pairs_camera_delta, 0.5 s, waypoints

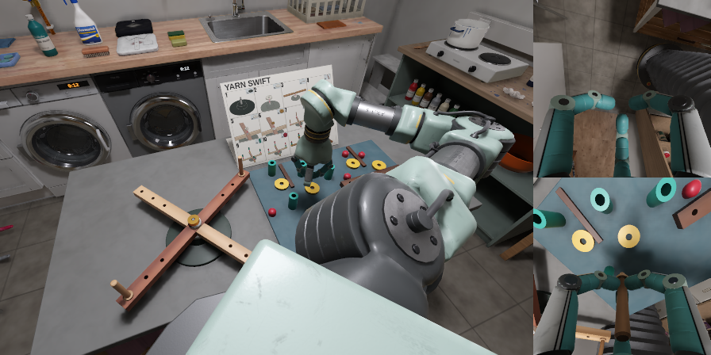R 118 3 716, 0 68 73, 70 52 -48, 7, tips 0 -12 131, 11 6 131, -10 5 132. L -469 362 124, 0 68 73, 47 -65 60, 22, tips 0 19 133, 17 -10 133, -16 -9 133. Base. Head -61 47. Camera 634, 0 -68 -73

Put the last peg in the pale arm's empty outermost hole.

R: position x=-211 y=+18 z=-23 rotation rx=-0.2 ry=-0.2 rz=+0.3 grip=-7 thumb thumb_x=+0 thumb_y=+8 thumb_z=-6 index index_x=-11 index_y=-7 index_z=-9 middle middle_x=+11 middle_y=-7 middle_z=-9 | L: position x=+0 y=+0 z=+0 grip=+1 thumb thumb_x=+0 thumb_y=+1 thumb_z=+0 index index_x=+0 index_y=+0 index_z=+0 middle middle_x=+0 middle_y=-1 middle_z=+0 | base forward=+0 left=+0 turn_left=+0.0
